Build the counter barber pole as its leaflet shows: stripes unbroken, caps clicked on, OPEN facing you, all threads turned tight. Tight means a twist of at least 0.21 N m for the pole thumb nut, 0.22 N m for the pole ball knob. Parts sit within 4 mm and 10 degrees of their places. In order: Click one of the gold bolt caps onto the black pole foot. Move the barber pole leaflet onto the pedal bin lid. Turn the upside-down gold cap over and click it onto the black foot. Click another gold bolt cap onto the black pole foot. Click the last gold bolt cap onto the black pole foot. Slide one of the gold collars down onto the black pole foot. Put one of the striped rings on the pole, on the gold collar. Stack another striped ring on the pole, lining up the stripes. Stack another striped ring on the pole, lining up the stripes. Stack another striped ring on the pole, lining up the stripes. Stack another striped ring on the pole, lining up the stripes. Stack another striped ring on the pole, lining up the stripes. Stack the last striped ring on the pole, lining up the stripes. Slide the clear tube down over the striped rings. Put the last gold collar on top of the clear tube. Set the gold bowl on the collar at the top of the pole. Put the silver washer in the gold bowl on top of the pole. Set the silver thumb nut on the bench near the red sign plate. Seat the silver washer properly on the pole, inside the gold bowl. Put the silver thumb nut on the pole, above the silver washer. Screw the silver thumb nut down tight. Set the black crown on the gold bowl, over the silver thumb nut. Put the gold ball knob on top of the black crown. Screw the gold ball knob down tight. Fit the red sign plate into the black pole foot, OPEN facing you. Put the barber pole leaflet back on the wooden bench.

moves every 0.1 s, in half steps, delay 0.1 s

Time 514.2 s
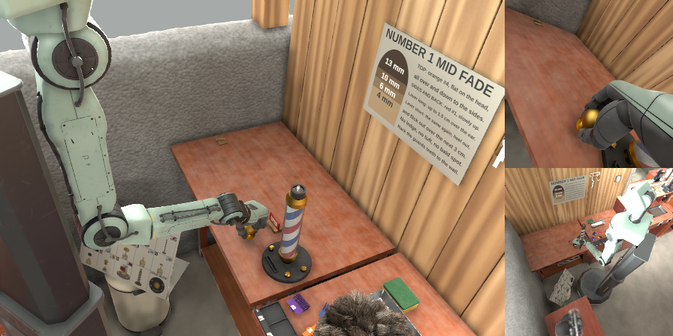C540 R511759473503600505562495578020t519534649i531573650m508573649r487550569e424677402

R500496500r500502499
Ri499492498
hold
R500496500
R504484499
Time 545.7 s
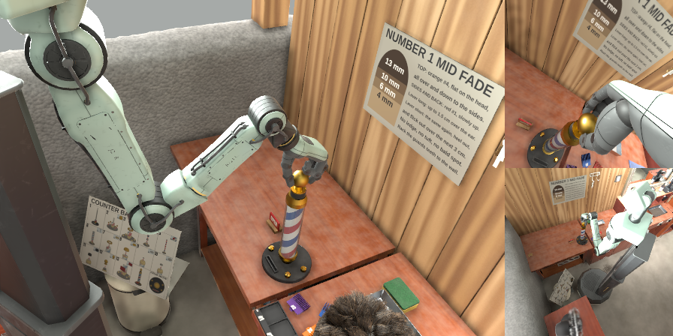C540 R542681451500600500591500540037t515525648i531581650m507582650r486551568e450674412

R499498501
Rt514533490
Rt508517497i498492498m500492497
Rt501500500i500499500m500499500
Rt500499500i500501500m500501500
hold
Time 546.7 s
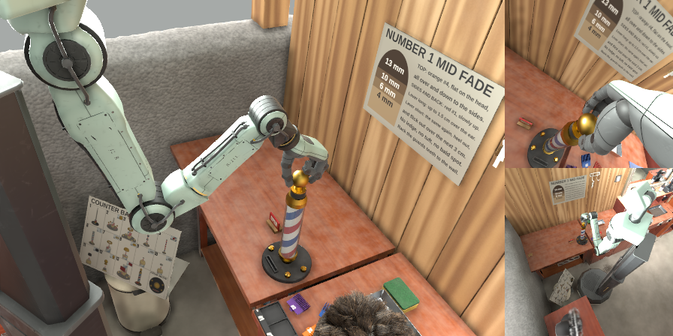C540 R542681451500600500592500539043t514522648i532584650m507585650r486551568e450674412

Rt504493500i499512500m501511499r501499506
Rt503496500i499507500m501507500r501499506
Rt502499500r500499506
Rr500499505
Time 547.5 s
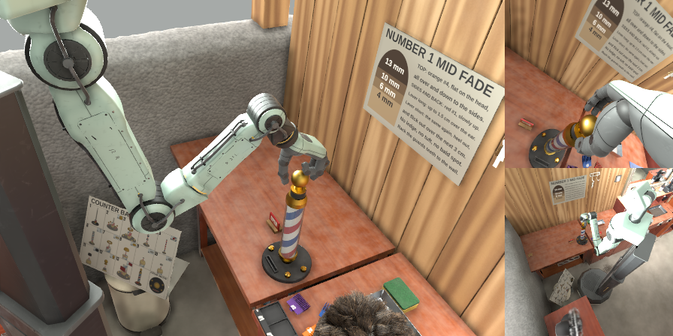C540 R540680454500600500592500539060t519516648i530596650m508596650r487548579e450674413

R478486550
R478486550
R483488540
R489492527
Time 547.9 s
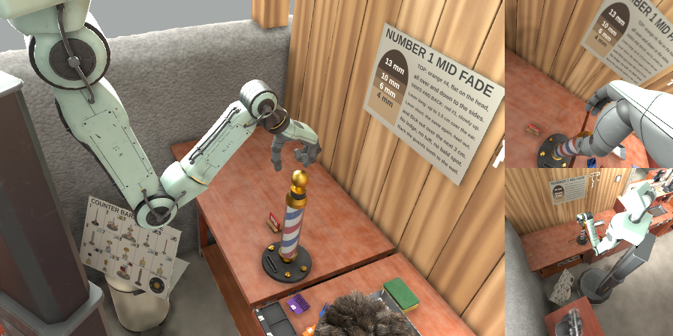C540 R536677464500600500592500539060t519516648i530596650m508596650r487548579e451674416

R495496515
hold
R499500501
hold
hold
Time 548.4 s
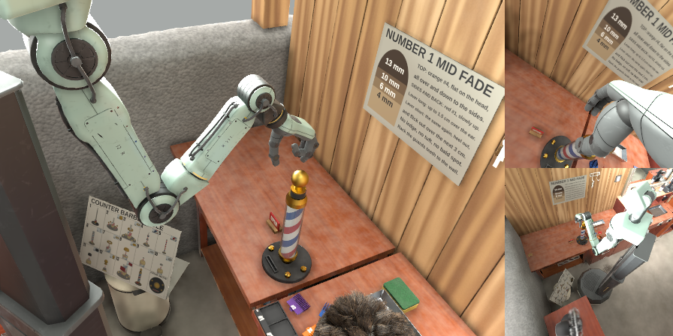C540 R535676467500600500592500539060t519516648i530596650m508596650r487548579e451673418

hold
hold
hold
R500502500
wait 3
Ri500502500m500499500
Rt500493502i498509502m499489496
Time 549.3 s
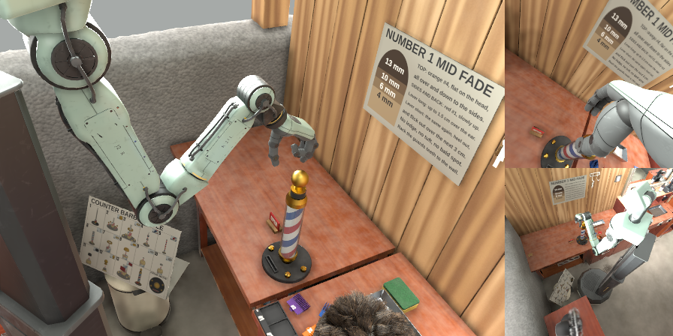C540 R535677467500600500592500539060t519516648i530596650m508595650r487548579e451674418

Rt500483501i494518501m498469477
Rt501477500i492523499m499462455
Rt501479498i493515498m501473451
Ri495510497m501489467
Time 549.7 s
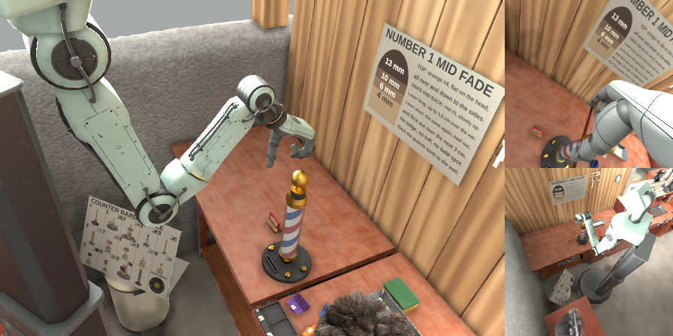C540 R535677467500600500592500539077t520492649i522621650m507555605r487548579e451674418

Rm501499487
Rm500500495
Rm500500498
R500500500500502500500t500505501i500493502
R498504510501506501500t500509501i500489502
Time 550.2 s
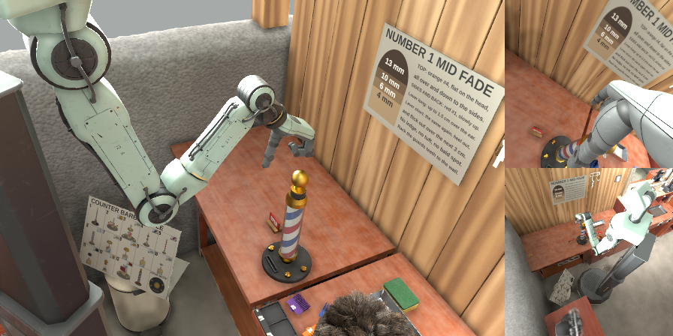C540 R535677467500600500592500539082t520488648i520625648m508553590r487548579e451674418

R496510520504512502500t500511501i500487501
R495518530506520500500t500511500i500489500
R493530537507528502500t500511500i500490500
R491548541507538502500t500510500i500496500
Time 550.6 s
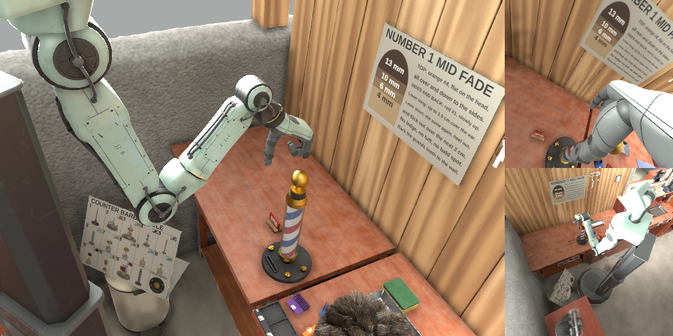C540 R534680472499600504596500528060t520502649i520608650m508553590r487548579e449674419

R491562541508548500500t500504500i500496500
R492576535510554499500
R493586528510554499500i499500500
R495592521509554497500t499500500i500499500
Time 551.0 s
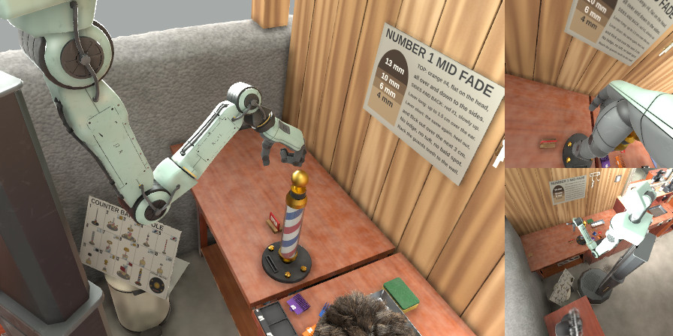C540 R533692479500600509600501496051t520508649i520604650m508553590r487548579e445674420

R498594515509556497500t500509500i501491500m500500498r500500498
R497594511507556496500t499500500i500500499m500500499r500500501
R495594513507554496500t500500499i500502500r500500501
R494592511507552496500t500497500i499504500m500500501
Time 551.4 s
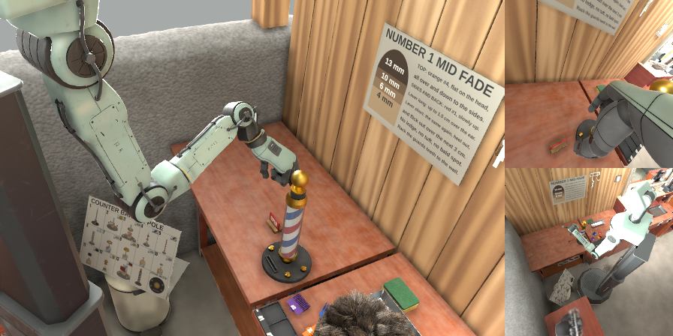C540 R532716484508599514587500450046t519511649i520601650m508553589r487548579e444674423

R494588511506552495500
R494586511506550495500
R493582510506546495500
R491576508504540493500
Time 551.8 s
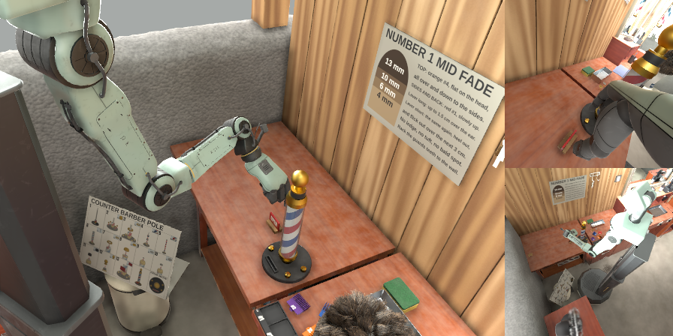C540 R531736486517597514561500421049t520509649i519603650m508553590r487548580e449671432

R493568504503528494500
R496560501501514499500
R497546500
R500528500
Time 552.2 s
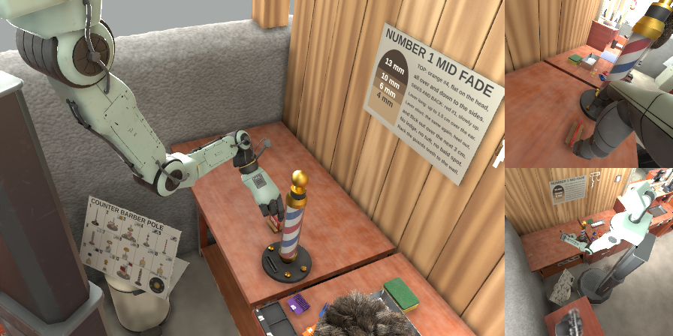C540 R530750487523597512546500411049t520509649i519603650m508553590r487548580e453668439

R499514499
hold
hold
R500498500500502500500
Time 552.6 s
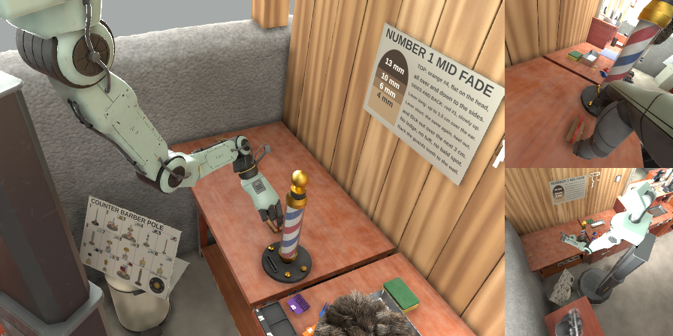C540 R530753487523597512547500412049t520509649i519603650m508553590r487548580e453668439

hold
hold
R510510505500498500500
R517522509
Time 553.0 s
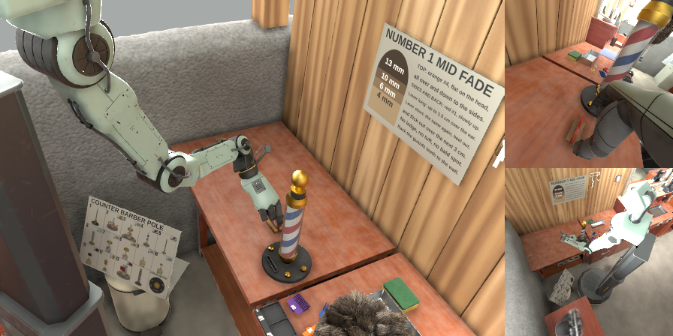C540 R530753487523597512546500411049t520509649i519603650m508553590r487548580e453668440

R512530508
R506534503
R503528500
R500518500
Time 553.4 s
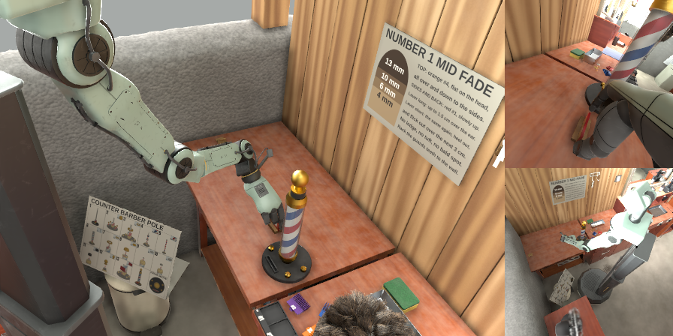C540 R533759488523597512547500412049t520509649i519603650m508553590r487548580e457664445

R499510499
hold
hold
Rt500502500i500498500
Rt500505500i500495500
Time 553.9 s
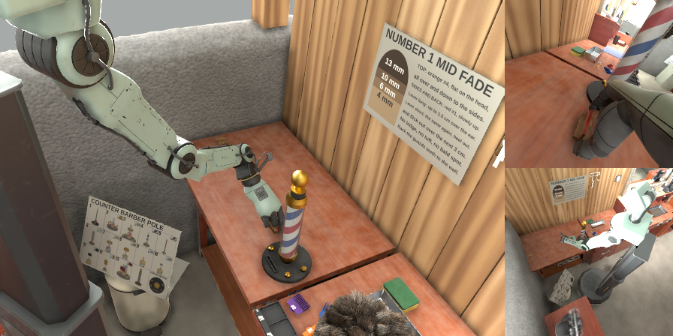C540 R533762488523597512547500412049t520509649i519602650m508553590r487548580e459663447

Ri500495500
Rt500504500i500495500
Rt500504500i500495500
Rt500504500i500495500
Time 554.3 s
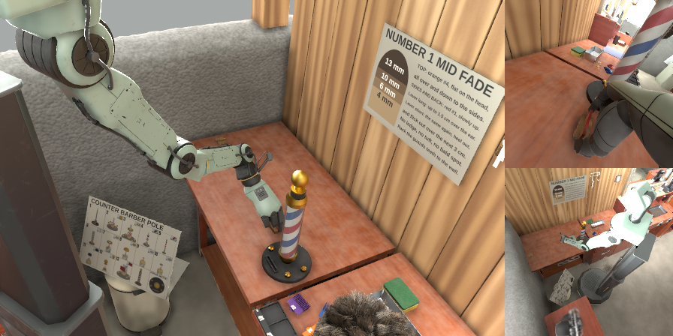C540 R533762488523597512547500412040t520515649i519596650m508553590r487548580e459663447

Rt500504500i500495500
Rt500504500i500495500
Rt500502500i500497500r500500499
Rt501506499i501494499m500500497r500500497
Rt501507499i501493499m500500496r500500496
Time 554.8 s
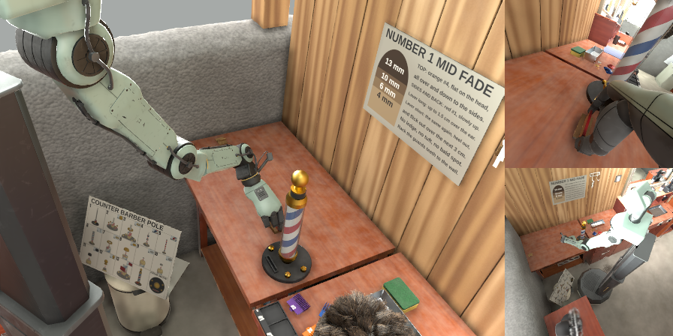C540 R533762488523597512547500412036t520517649i519593650m508553589r487548579e459663447

Rt500509499i501492499m500500496r500500496
R500498500m500500496r500500497
R500492500m500500496r500500497
R500486500m500500496r500500497
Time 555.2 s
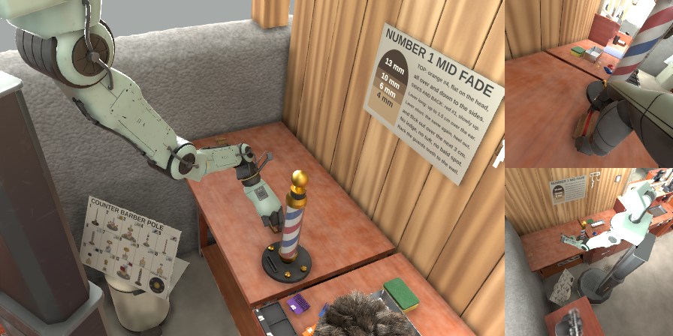C540 R533762488523597512547500412036t519518649i520592650m508553584r487548575e459663447

R500480500m500500496r500501497
R500474500m500500496r500501497
R500474500
R500478500t501508499m501501497r500501497
